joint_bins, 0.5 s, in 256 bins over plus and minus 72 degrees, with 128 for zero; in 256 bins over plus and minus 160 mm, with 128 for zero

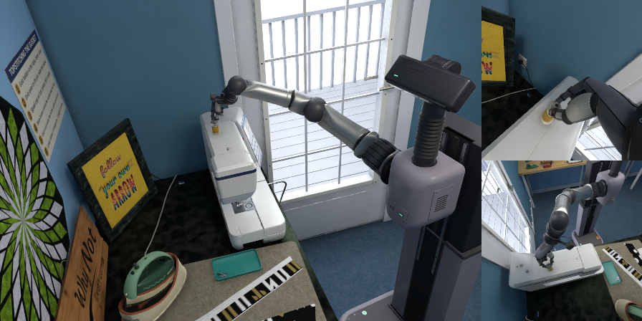R joints 140 65 54 46 71 76 -110, 488 -639 388, 38 1 -93, 2 -100 0, 6, tips 13 26 105, 13 52 106, 6 37 56, -8 35 50. Torso joints 726. Base. Camera 837 703 1127, -26 -78 -57, -92 37 -10

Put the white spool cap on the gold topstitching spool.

128 131 127 132 127 127 130 0 128 128 128 128 128 128 128 128 128 128 128 128 128 128 128 128
